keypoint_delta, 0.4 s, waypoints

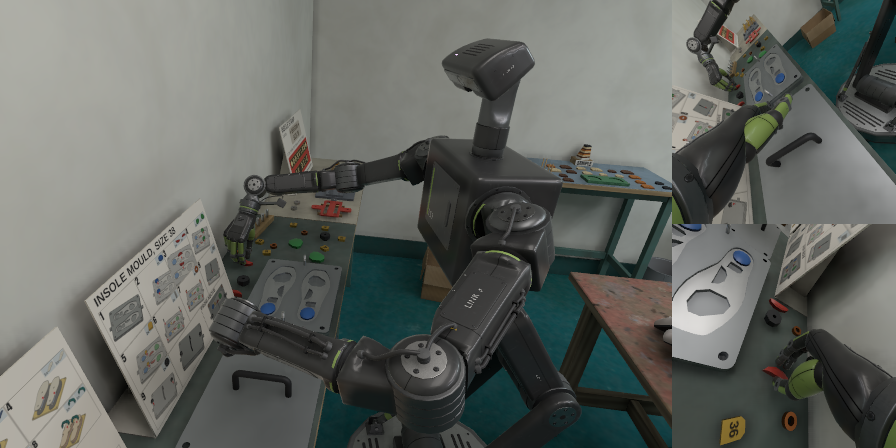R -248 674 1119, 1 100 1, -36 1 -93, 18, tips 15 30 125, 24 63 126, 6 64 125, -10 40 66, -22 39 60. L -102 617 609, 0 100 1, -12 1 -99, 0, tips 65 -95 79, 23 -80 105, 5 -84 111, -13 -78 106, -31 -68 91. Base. Camera 699, 2 44 90, 100 -5 0

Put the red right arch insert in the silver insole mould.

R499512500493500483506500517t500502499i500496500m500492500r500500500l500500499 L500500500t501499500i500501500m500499499r500500500l500500500 B500500500
